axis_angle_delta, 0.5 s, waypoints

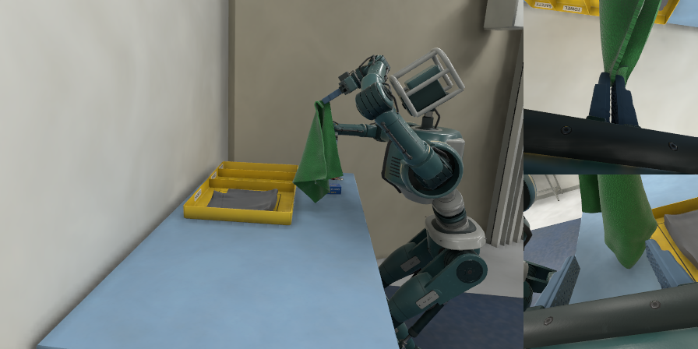R 382 -214 208, 1 97 -25, 100 -1 0, 79. L 386 11 427, 80 -14 -58, 18 98 0, 4. Base. Camera 389 1539 555, 14 -95 -26, -99 -15 2

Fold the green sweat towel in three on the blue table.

left position: 0.0 0.0 0.0; rotation: 0.00 -0.37 -0.93 0.1; gripper: 0.4
base: 0.0 0.0 0.0
